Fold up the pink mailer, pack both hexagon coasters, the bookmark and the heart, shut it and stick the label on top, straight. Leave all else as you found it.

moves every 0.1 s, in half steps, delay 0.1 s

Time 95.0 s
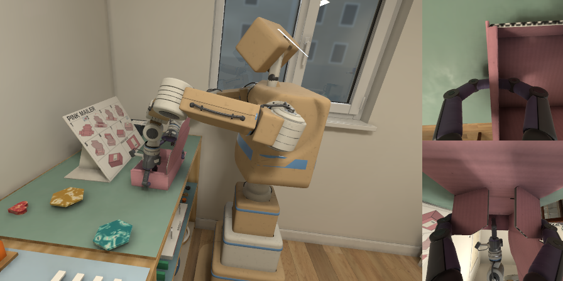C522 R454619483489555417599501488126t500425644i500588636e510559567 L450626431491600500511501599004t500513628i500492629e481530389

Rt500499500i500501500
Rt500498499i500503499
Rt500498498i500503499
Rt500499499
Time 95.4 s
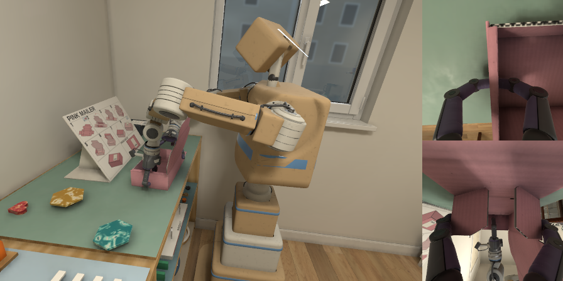C522 R455619483490555417599500488126t500423644i500591635e510559567 L450626431491600500511501599004t500513629i500492630e481530389

hold
hold
hold
R504494507503500500500 Lt500484489i500527477
R506492524507500499500
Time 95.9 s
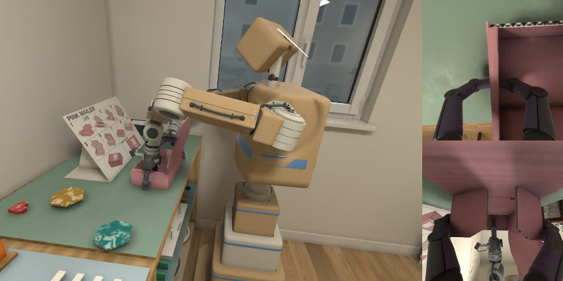C522 R455619483490555417599500488126t500422642i500592635e510559566 L450626431491600500512501599004t500513629i500492630e481530389

R508490539510500499500t500495497i500499500
R508490544511500498500t500491494i500497501
R507490531510498499500t500490495i500497502
Rt500493496i500499501
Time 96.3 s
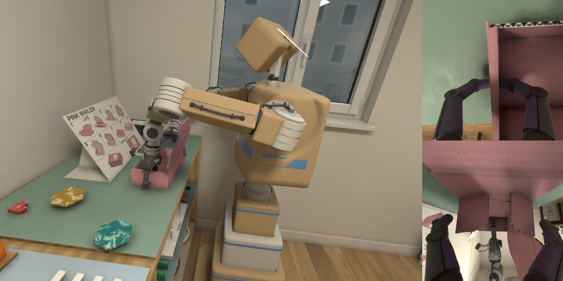C522 R455618489490559420599500488126t500419641i500591635e512555569 L450626431491600501512500599004t500513629i500492630e481530389

Rt500496498
hold
hold
hold
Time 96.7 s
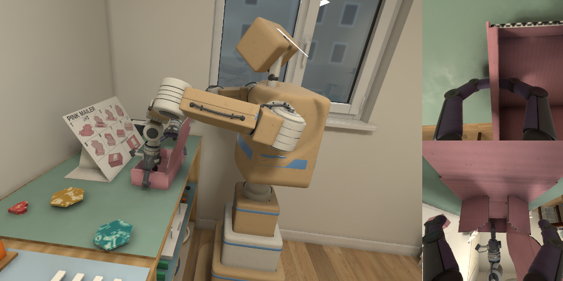C522 R456618492491562422599500489126t500410636i500590636e512554570 L450626431491600501512500599004t500513629i500492630e481530389

hold
R503496497
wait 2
R501496499
R493490501507500499500t500511508i500489508
R484482504511500498500
R483472502511500498500t500512508i500488508
R489466499510502499500t500511504i500487505
